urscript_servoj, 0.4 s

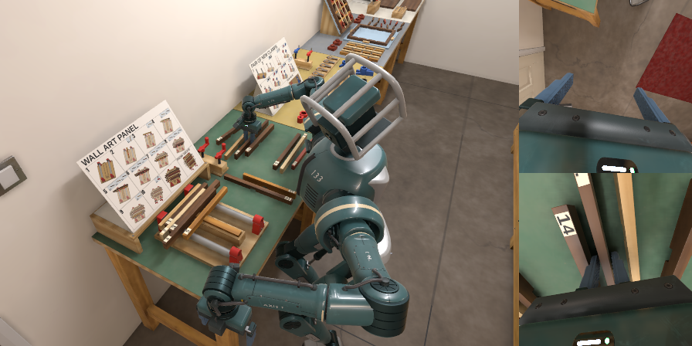R joints 82 95 -98 96 -91 74 -60, 333 -553 22, 0 0 -100, 88 -48 0, 23. L joints -2 118 3 104 117 -84 78, 370 448 230, 0 -1 -100, -90 43 0, 110. Torso joints 322. Base. Camera 302 796 1059, -1 -73 -68, -100 1 1
servoj([1.4247, 1.6525, -1.7113, 1.6776, -1.5941, 1.2831, -1.0431]) # right
rq_move(202) # right
servoj([-0.0341, 2.0508, 0.0469, 1.8168, 2.0454, -1.4635, 1.3692]) # left
rq_move(0) # left
set_torso([0.322])
set_base([0.000, 0.000, 0.0000])

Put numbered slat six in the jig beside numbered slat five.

rq_move(255) # right
set_base([0.000, 0.000, -0.0001])
